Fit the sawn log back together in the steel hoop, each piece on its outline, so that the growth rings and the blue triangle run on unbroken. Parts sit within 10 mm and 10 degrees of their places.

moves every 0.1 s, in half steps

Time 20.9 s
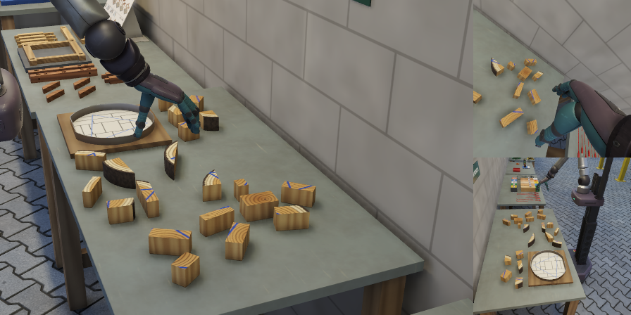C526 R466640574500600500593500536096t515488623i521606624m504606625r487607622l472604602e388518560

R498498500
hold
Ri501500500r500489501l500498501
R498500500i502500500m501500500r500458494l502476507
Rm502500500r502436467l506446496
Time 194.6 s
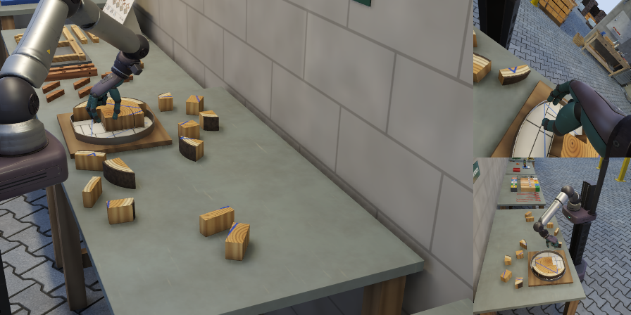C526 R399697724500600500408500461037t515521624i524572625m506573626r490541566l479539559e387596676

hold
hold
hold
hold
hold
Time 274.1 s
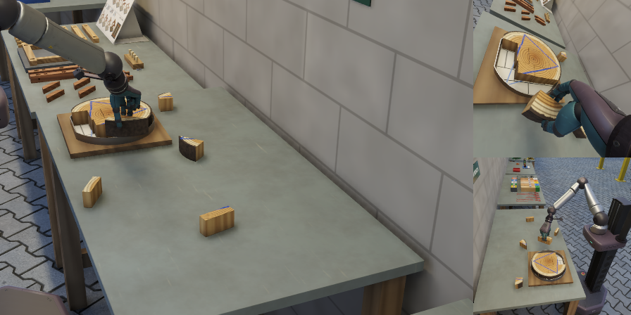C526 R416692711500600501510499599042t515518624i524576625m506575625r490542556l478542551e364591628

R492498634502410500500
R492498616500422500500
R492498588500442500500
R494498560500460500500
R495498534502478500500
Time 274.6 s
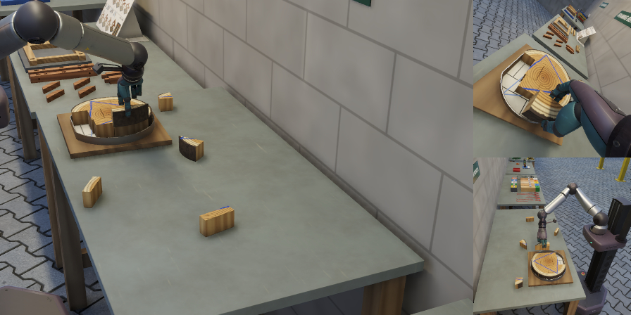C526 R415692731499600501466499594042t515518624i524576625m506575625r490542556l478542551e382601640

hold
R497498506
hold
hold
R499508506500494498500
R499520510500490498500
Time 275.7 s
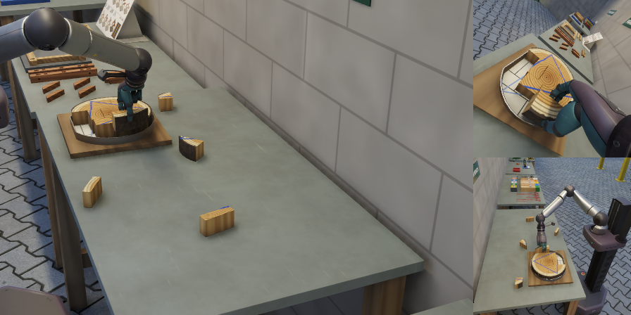C526 R415698734499600501459498591042t515518624i524576625m506575625r490542556l478542551e386606644

R497512506508500503500
R501516496515500506500
R504518488523500509500
R504522482530500514500
R507524481532500515500
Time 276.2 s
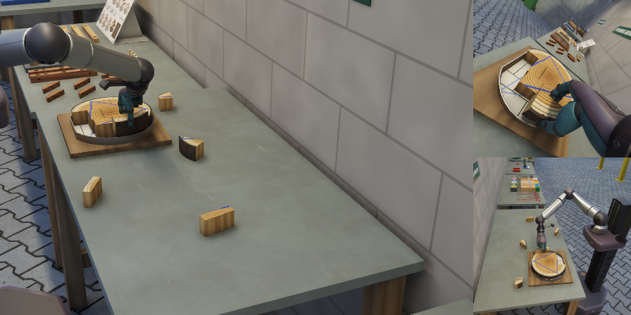C526 R415702734495599512459487590042t515518624i524576625m506575625r490542556l478542551e387616639

R506522483529500512500
R504520488523500509500t501520496i499490498m500490497
R501514492513500506500t500507499i500497499m500497499
R498510498t500499500i500501500m500501500
Rt500497500i500503500m500503500
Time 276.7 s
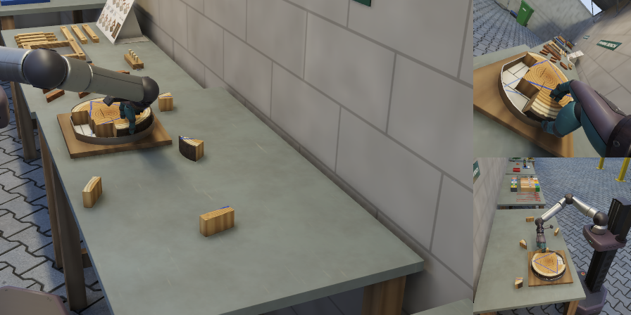C526 R416705732488596526460471587045t515516625i524576625m506576625r490542556l478542551e386628633

R498500500t500496500i500505500m500505500
R498494500t500495500i500505500m500505500r500499502l500499501
R496490501t500497500i500505500m500504500r500498506l501498505
R493488509t500499500r500500505l500499504
R490490515t500501500i500501500r500499503l500499503
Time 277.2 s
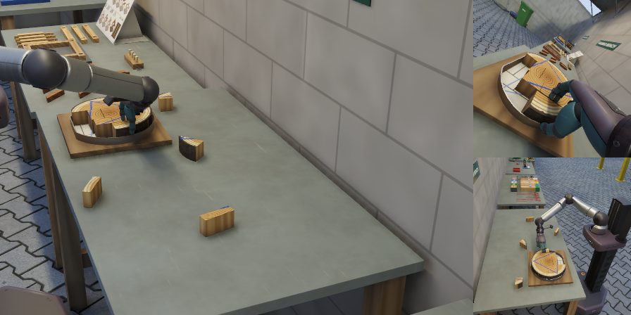C526 R416705732488596526461471587056t515512625i524583625m506582625r490541561l479540555e386628633

R490494517i500498500m500499500r500500502l500500502
R492496515r500500502
R494498511r500501503
Rr500500502l500500502
Rr500500502
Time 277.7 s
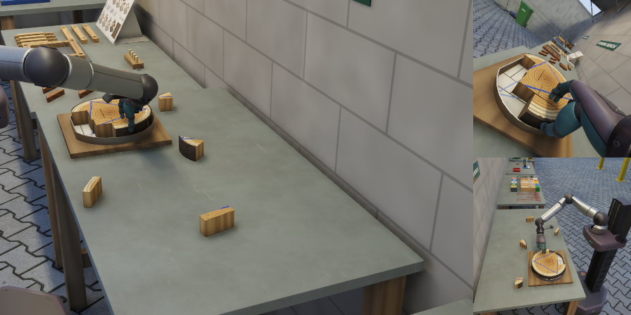C526 R415704735488596526461471587054t515512625i524581625m506581625r490541564l478540557e386627634

Rt500501500
Rr500499501l501500501
hold
R496496499
R496482501492500497500l500499501
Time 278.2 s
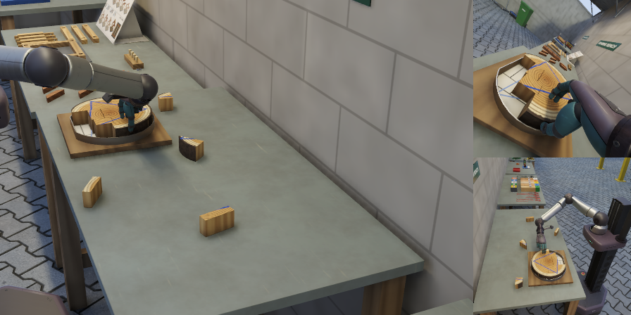C526 R415704735488596526461471587054t515512625i524581625m506581625r490540566l479540559e387627634

R498468500483502492500t500505500i500495500m500495500
R503460490475508489500
R514462474471520488500i500495500m500495500
R534472440469544490500t500500499i500499500m500499500
R555482407469564492500t500506499i500497500m500497499l501500499
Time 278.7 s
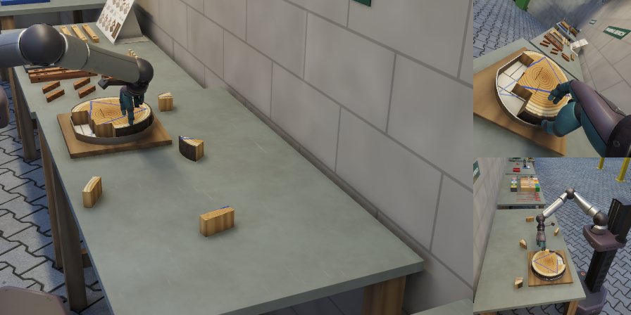C526 R417698731496599512468487594044t515517624i524576625m506576625r490540566l478539560e384612637

R571492379476582495500t500503500m500498500l501500500
R579496363488590498500t501509499i499496500m500495499r500500499l500501499
R584498358496594499500t500499500i500501500m500501500r500501500l500501500
R585498354498594500500t500499500i500500501m500501500
R585498354498596500500i500501500r500500501l500500501
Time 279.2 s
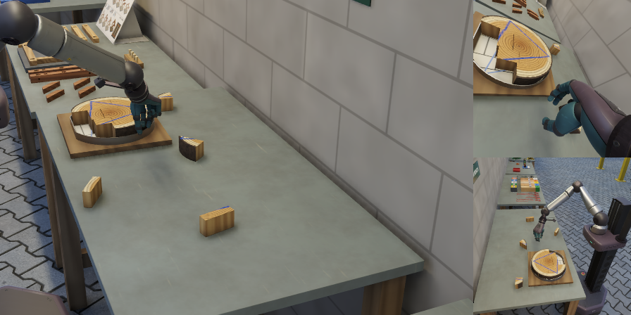C526 R433697705500600503526497597038t515521624i524574625m506574625r490541566l479540559e371598630

R585498354498596500500
R585498354500596498500
R585498354500596498500
R585498354500594498500
R584496356498594500500
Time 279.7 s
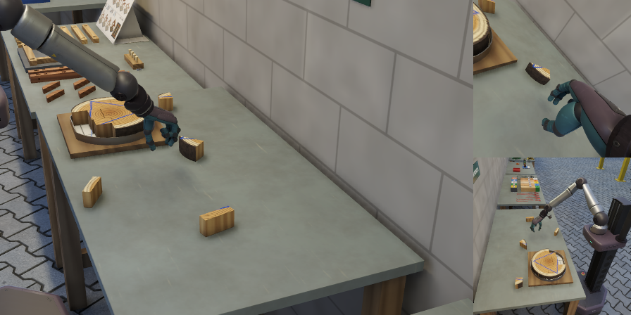C526 R450698676501600502579497561039t515520624i523574625m506574625r490540566l478539560e366590631

R586496356498594500500
R586496356498596500500
R586496356498596498500
R586496356498596498500
R586494356496596497500
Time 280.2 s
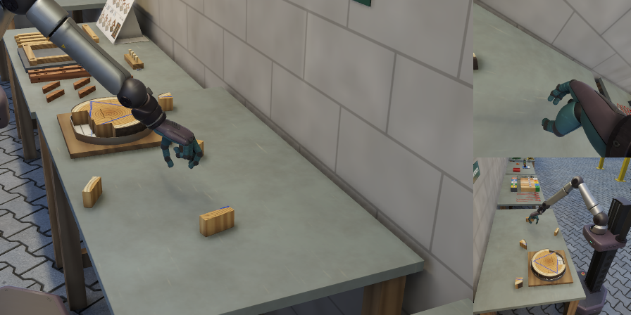C526 R467698647501600502600499500039t515520624i523574625m506574625r490540566l478539560e375585647

R588494359496596499500
R588496359496596499500
R589498363496592497500
R583504378496584497500
R572510399496574497500
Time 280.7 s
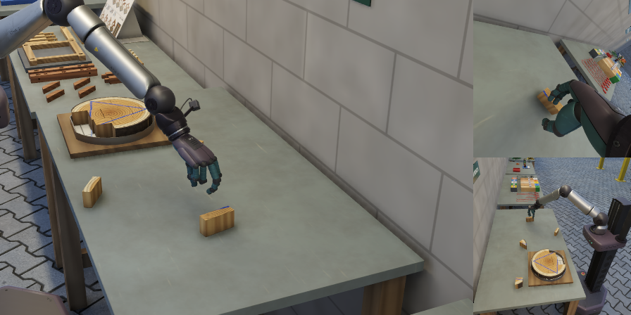C526 R483699618502600500580499440039t515520624i523574625m506574625r490540566l478539560e393601671

R554514429496556499500
R537516455496538499500
R519512476496522501500
hold
hold
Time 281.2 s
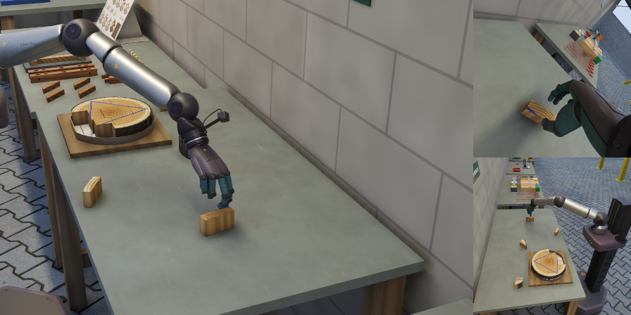C526 R491701608501600498561498421039t515520624i523574625m506574625r490540566l478539560e400620672

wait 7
R496496499
hold
hold
hold
R496508501
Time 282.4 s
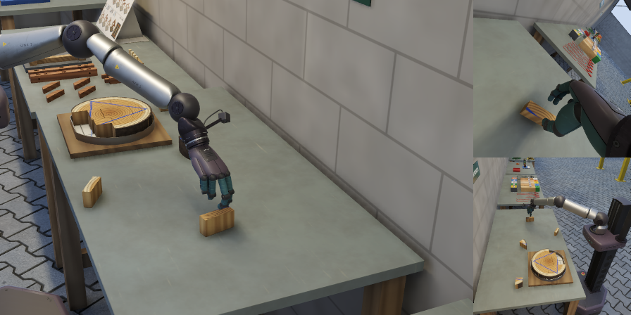C526 R491701607501600498560497420039t515520624i523574625m506574625r490540566l478539560e400620672

R496518501500500498500
R496532501
R498540502t500504500i500496500m500496500
R498542500
R498540500i500496500m500496500
